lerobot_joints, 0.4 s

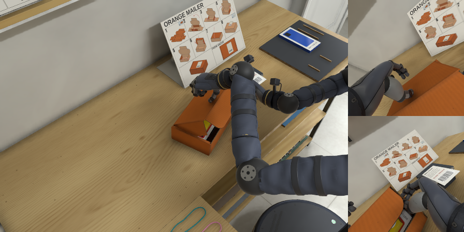R joints 14 29 -52 112 -42 -74 154, 548 -142 960, 85 36 -38, 39 -92 0, 3, tips 15 37 124, 24 56 126, 6 55 124, -10 42 58, -22 41 53. L joints 58 13 -63 91 22 -82 54, 612 -18 1024, 11 -1 -99, -98 14 -11, 37, tips 15 -21 125, 23 -73 125, 7 -73 125, -10 -40 66, -22 -40 60. Torso joints 789. Base. Camera 348 742 1855, 29 -58 -76, -89 -45 0
{"right_j1.pos": 13.5, "right_j2.pos": 28.6, "right_j3.pos": -51.7, "right_j4.pos": 111.6, "right_j5.pos": -41.5, "right_j6.pos": -74.2, "right_j7.pos": 154.3, "right_grip.pos": 3, "right_thumb_x.pos": 15.0, "right_thumb_y.pos": 37.5, "right_thumb_z.pos": 123.9, "right_index_x.pos": 23.9, "right_index_y.pos": 55.6, "right_index_z.pos": 125.8, "right_middle_x.pos": 6.0, "right_middle_y.pos": 54.8, "right_middle_z.pos": 123.9, "right_ring_x.pos": -10.0, "right_ring_y.pos": 41.7, "right_ring_z.pos": 58.3, "right_little_x.pos": -21.8, "right_little_y.pos": 40.6, "right_little_z.pos": 52.8, "left_j1.pos": 58.2, "left_j2.pos": 12.6, "left_j3.pos": -62.6, "left_j4.pos": 90.9, "left_j5.pos": 22.1, "left_j6.pos": -82.3, "left_j7.pos": 54.3, "left_grip.pos": 38, "left_thumb_x.pos": 15.0, "left_thumb_y.pos": -21.3, "left_thumb_z.pos": 124.7, "left_index_x.pos": 23.3, "left_index_y.pos": -73.5, "left_index_z.pos": 125.0, "left_middle_x.pos": 6.8, "left_middle_y.pos": -73.0, "left_middle_z.pos": 125.0, "left_ring_x.pos": -9.9, "left_ring_y.pos": -39.9, "left_ring_z.pos": 66.0, "left_little_x.pos": -21.5, "left_little_y.pos": -39.5, "left_little_z.pos": 59.6, "t1.pos": 788.9, "forward.pos": 0.0, "left.pos": 0.0, "turn_left.pos": 0.0}

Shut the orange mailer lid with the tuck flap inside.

{"right_j1.pos": 13.6, "right_j2.pos": 28.6, "right_j3.pos": -51.7, "right_j4.pos": 111.6, "right_j5.pos": -41.4, "right_j6.pos": -74.1, "right_j7.pos": 154.2, "right_grip.pos": 0, "right_thumb_x.pos": 13.7, "right_thumb_y.pos": 42.8, "right_thumb_z.pos": 122.4, "right_index_x.pos": 22.9, "right_index_y.pos": 51.4, "right_index_z.pos": 123.8, "right_middle_x.pos": 6.0, "right_middle_y.pos": 54.6, "right_middle_z.pos": 123.8, "right_ring_x.pos": -10.1, "right_ring_y.pos": 41.7, "right_ring_z.pos": 58.4, "right_little_x.pos": -21.2, "right_little_y.pos": 41.1, "right_little_z.pos": 52.5, "left_j1.pos": 58.0, "left_j2.pos": 12.8, "left_j3.pos": -62.7, "left_j4.pos": 91.0, "left_j5.pos": 22.0, "left_j6.pos": -82.2, "left_j7.pos": 54.4, "left_grip.pos": 40, "left_thumb_x.pos": 14.9, "left_thumb_y.pos": -19.8, "left_thumb_z.pos": 123.6, "left_index_x.pos": 23.3, "left_index_y.pos": -74.0, "left_index_z.pos": 125.5, "left_middle_x.pos": 7.0, "left_middle_y.pos": -73.7, "left_middle_z.pos": 125.0, "left_ring_x.pos": -9.9, "left_ring_y.pos": -39.8, "left_ring_z.pos": 66.0, "left_little_x.pos": -21.3, "left_little_y.pos": -39.5, "left_little_z.pos": 59.7, "t1.pos": 788.9, "forward.pos": 0.1, "left.pos": -0.1, "turn_left.pos": 0.0}
